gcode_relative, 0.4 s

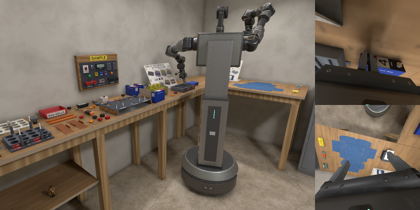R 536 -306 1332, 0 0 -100, 0 100 0, 110. L 539 325 880, -14 -28 -95, 90 -43 -1, 5. Base. Camera -1724 93 1321, 92 23 -30, 24 -97 0

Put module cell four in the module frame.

T2 G91 G1 X-8.4 Y-16.6 Z36.6 A8.3 B-4.0 C-0.2 S0.0
